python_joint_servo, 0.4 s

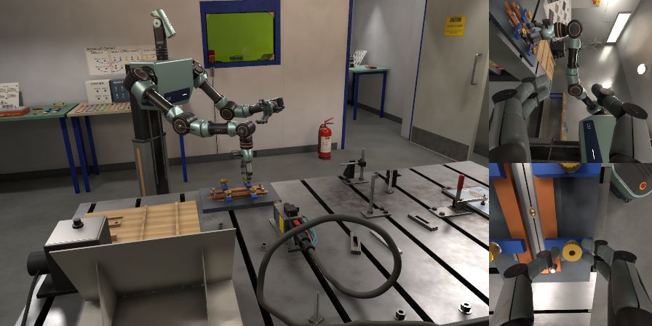R joints 47 -4 48 -3 -95 -127, 643 -195 68, -1 0 -100, -64 77 0, 33, tips 0 -25 145, 12 24 146, -12 25 147. L joints 30 19 74 107 -99 100, 546 145 295, -6 -100 -4, -7 -3 100, 64, tips 0 41 146, 12 -40 147, -12 -40 147. Torso joints 774. Base. Camera 1370 -1574 707, -44 83 -34, 89 46 -4
right.servo_j([0.824, -0.077, 0.830, -0.051, -1.659, -2.214])
right.gripper.move(0.033)
right.move_thumb(0.000, -0.025, 0.145)
right.move_index(0.012, 0.024, 0.146)
right.move_middle(-0.012, 0.025, 0.147)
left.servo_j([0.519, 0.327, 1.296, 1.863, -1.729, 1.751])
left.gripper.move(0.064)
left.move_thumb(0.000, 0.041, 0.146)
left.move_index(0.012, -0.040, 0.147)
left.move_middle(-0.012, -0.040, 0.147)
torso.move(0.774)
base.move(0.000, 0.000, 0.000)

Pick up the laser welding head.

right.servo_j([0.813, -0.076, 0.851, -0.049, -1.661, -2.210])
right.gripper.move(0.025)
right.move_thumb(0.000, -0.021, 0.145)
right.move_index(0.012, 0.019, 0.146)
right.move_middle(-0.012, 0.020, 0.147)
left.move_thumb(0.000, 0.041, 0.145)
